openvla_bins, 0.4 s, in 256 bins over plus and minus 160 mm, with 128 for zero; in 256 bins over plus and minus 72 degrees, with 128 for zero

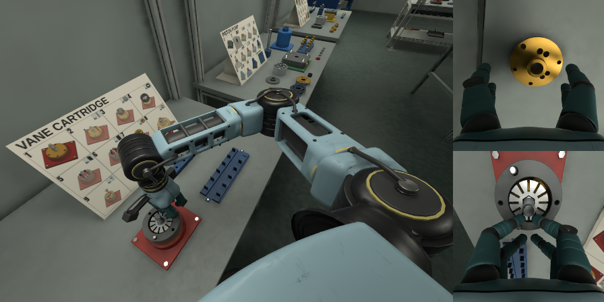R -157 154 491, 0 65 76, -87 -38 33, 9, tips 19 -12 131, 19 13 131, -19 11 131, -19 -10 131. L -581 478 278, 0 65 76, 18 -75 64, 112, tips 18 66 131, 19 -66 132, -19 -66 132, -19 66 131. Base. Camera 571, 0 -65 -76

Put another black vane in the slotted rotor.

129 124 123 128 128 128 30 128 128 128 128 127 128 128 128 128 128 128 128 128 128 128 128 128 128 255 128 128 128 128 128 128 128 128 128 128 128 128 128 128 128
